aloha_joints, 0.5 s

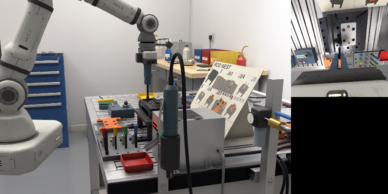R joints -24 18 99 0 63 4, 523 203 1000, 0 0 -100, 34 -94 0, 7. Torso joints 419. Camera 627 -976 1190, -9 97 -21, 100 9 -1
[-0.412, 0.313, 1.728, 0.001, 1.102, 0.068, 0.06, 0.419]

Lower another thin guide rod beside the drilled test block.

[-0.412, 0.332, 1.753, 0.001, 1.059, 0.068, 0.00, 0.419]
